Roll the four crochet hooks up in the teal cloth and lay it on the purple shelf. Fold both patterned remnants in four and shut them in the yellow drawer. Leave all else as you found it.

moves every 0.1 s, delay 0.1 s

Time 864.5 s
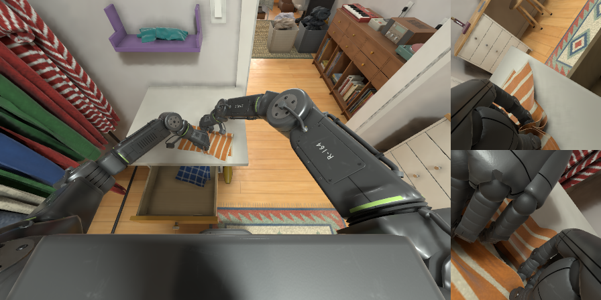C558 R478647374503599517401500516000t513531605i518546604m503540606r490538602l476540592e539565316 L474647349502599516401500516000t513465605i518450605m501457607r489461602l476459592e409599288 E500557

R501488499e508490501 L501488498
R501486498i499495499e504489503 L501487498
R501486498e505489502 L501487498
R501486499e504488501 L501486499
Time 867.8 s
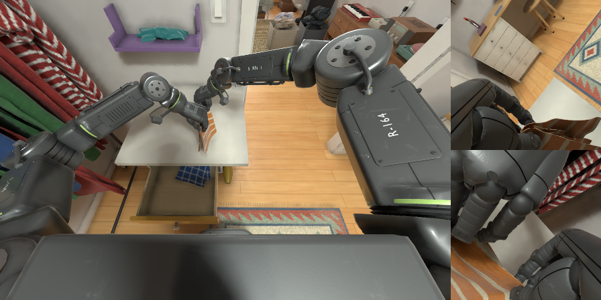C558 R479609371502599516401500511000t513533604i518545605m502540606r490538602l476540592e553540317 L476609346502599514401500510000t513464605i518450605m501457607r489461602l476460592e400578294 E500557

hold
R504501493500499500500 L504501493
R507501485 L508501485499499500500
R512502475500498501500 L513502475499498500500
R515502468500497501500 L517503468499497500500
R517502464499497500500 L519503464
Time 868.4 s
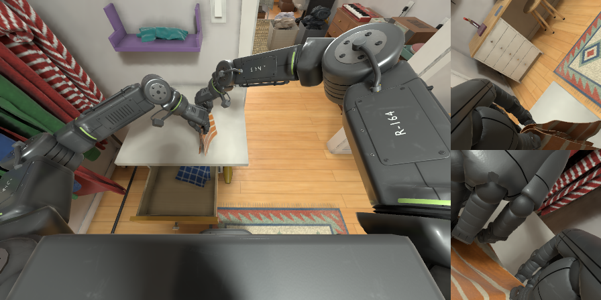C558 R480609367502599516400500509000t513533604i518545605m502540606r490538602l476540592e556537316 L478609342501599514400500509000t513464605i518450605m501457607r489461602l476460592e399578293 E500557

R517502463499497500500 L519503462500497500500
R518503462499497500500 L519503462500497500500
R518504462499497500500 L519503462499497500500
R518503462499497500500 L520503462499498500500
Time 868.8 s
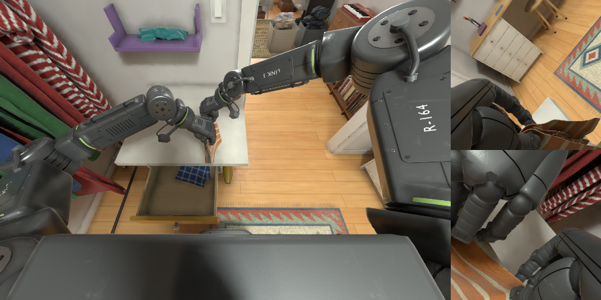C558 R486610355501599515400500506000t513533604i518545605m502540606r490538602l476540592e563531314 L484610330501599514400500505000t513464605i518450605m501457607r489461602l476460592e398580292 E500557

R517503462499497500500 L520503462499498500500
R517503461499497500500 L520503462499497500500
R517504461499497500500 L519504462499497500500
R518506462 L519505462
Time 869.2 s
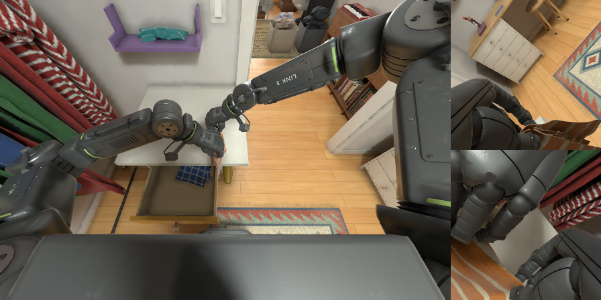C558 R492611341500599515400499502000t513533604i518545605m502540606r490538602l476540592e569522310 L492611316500599513400500502000t513464605i518450605m501457607r489461602l476460592e400583292 E500557

R518508463499498499500 L519508463499498500500
R519512465 L519512465498499500500
R518515466499499500500 L519515467
R515515472 L515514473498500500500
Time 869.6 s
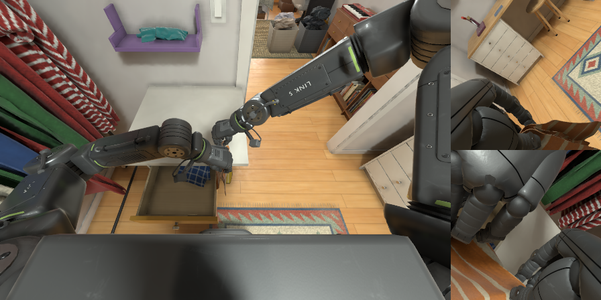C558 R498613330500599514400500500000t513533604i518545605m502540606r490538602l476540592e569517308 L498613305500599512400500500000t513464605i518450605m501457607r489461602l476460592e403587293 E500557

R511512479e507501499 L512512478
R509510483499500500500e512506501 L509510483
R509510484e515509501 L509509485499500500500e507502503
R510513485499499499500e514511502 L509512486e505498505
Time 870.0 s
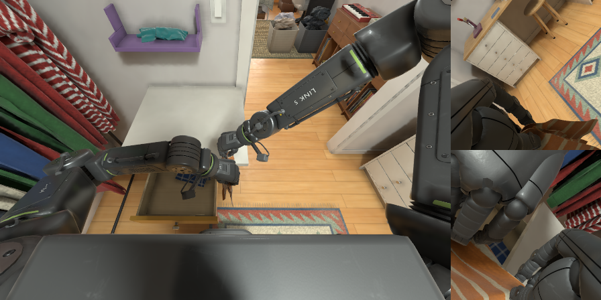C558 R502617322499599513400499500000t513533604i518545605m502540606r490538602l476540592e570516308 L502618297500599510400500500000t513464605i518450605m501457607r489461602l476460592e407592293 E500557

R510521487 L509520487499500500500e505500504
R509529489 L508528489
R507536493 L506536493
R505539497 L505539496
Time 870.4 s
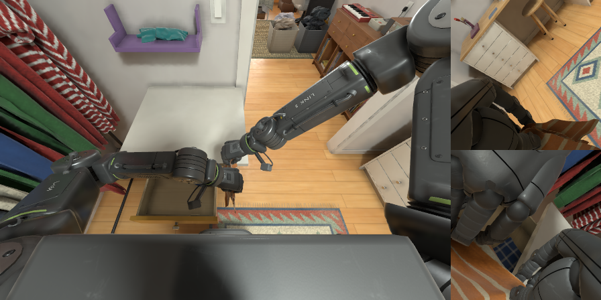C558 R505624318500599512400500499000t513533604i518545605m502540606r490538602l476540592e574523310 L505624293500600509400500499000t513464604i518450605m501457607r489461602l476460592e409593293 E500557

R503540498 L503541498e500519484
R499537499 L499537499
R490527499 L490527499
R482517499 L481517499
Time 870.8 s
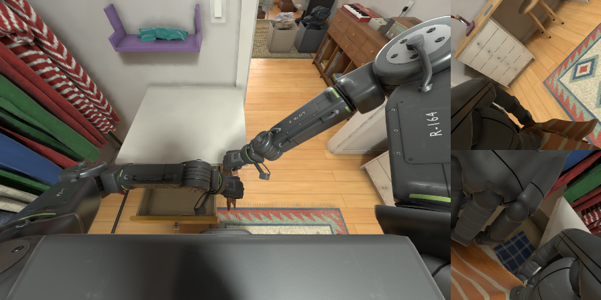C558 R505638317500599512400500499000t513533604i518545605m502540606r490538602l476540592e575539314 L506638292500600509400500500000t513464604i518450605m501457607r489461602l476460592e408600286 E500557

R476511499 L475512499
R474510499 L473510499
R474510499 L474510499
R474510499 L475510499
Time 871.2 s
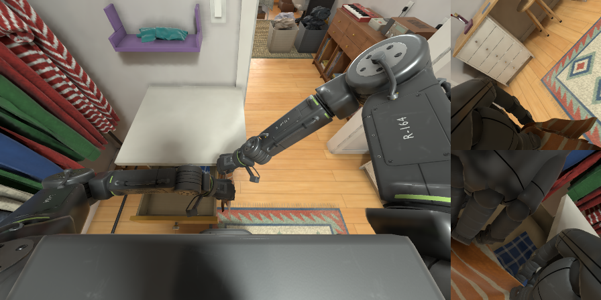C558 R499642317500599512400500499000t513533604i518545605m502540606r490538602l476540592e569542316 L499642292500600509400500500000t513464604i518450605m501457607r489461602l476460592e402598283 E500557

R475509500 L475510499
R475510500 L475511499
R476512499 L476512499
R476513499 L477513499
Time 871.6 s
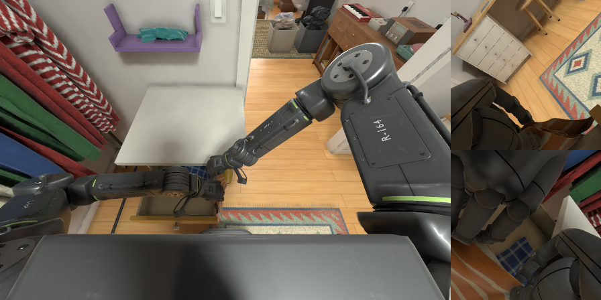C558 R490645317500599512400500499000t513533604i518545605m502540606r490538602l476540592e560545318 L490645292500600509400500500000t513464604i518450605m501457607r489461602l476460592e394594277 E500557

R477514499 L477514499
R477514500 L477515500
R478514500 L477515500
R479513500 L479514499
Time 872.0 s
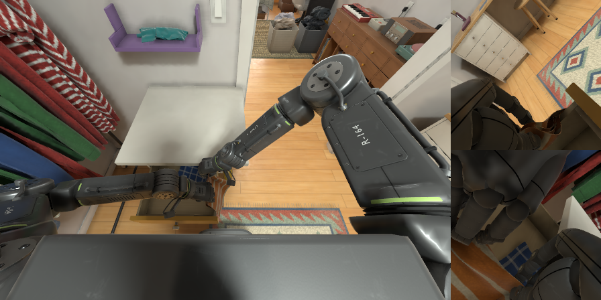C558 R481650317500599512400500499000t513533604i518545605m502540606r490538602l476540592e552550319 L481650292500600509400500500000t513464604i518450605m501457607r489461602l476460592e389590272 E500557

R482511499 L483511499
R487508499 L488508499
L493505499
hold
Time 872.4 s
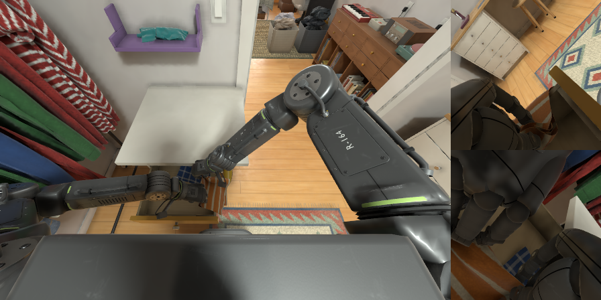C558 R475653317500599512400500499000t513533604i518545605m502540606r490538602l476540592e546554318 L475654292500600509400500500000t513464604i518450605m501457607r489461602l476460592e385587269 E500557

hold
hold
hold
hold
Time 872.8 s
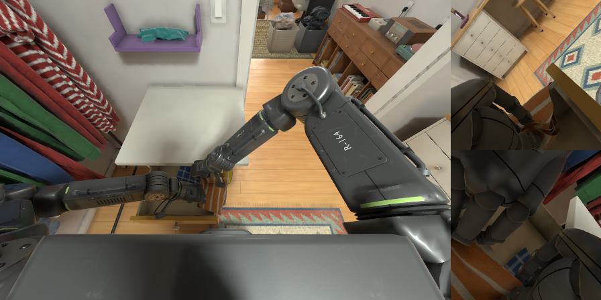C558 R474654317500599512400500499000t513533604i518545605m502540606r490538602l476540592e545554318 L474654292500600509400500500000t513464604i518450605m501457607r489461602l476460592e385586268 E500557

R500501500
hold
hold
R501501500
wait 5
Re509503501
Re516511501 Le499497501
Re521518500
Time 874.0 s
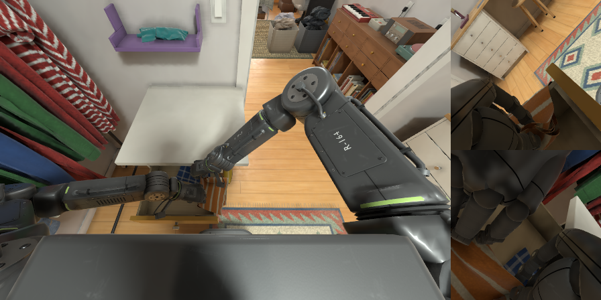C558 R474653317500599513400500499000t513533604i518545605m502540606r490538602l476540592e547556318 L474653292500600509400500500000t513464604i518450605m501457607r489461602l476460592e385586268 E500557

Re522519499
Re525526497
Re526530495
Re529537491
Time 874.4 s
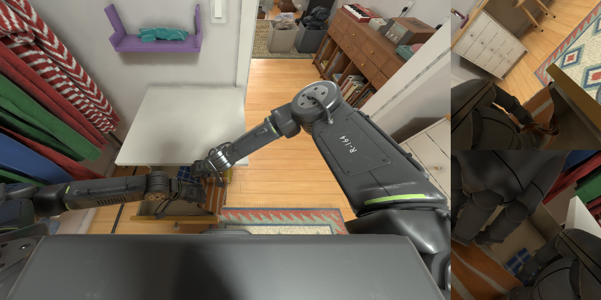C558 R474654317500599512400500500000t513533604i518545605m502540606r490538602l476540592e553563318 L474654292500600509400500500000t513464604i518450605m501457607r489461602l476460592e385586268 E500557

R501501499e530544486
Re528549481
Re525552476
Re520555470
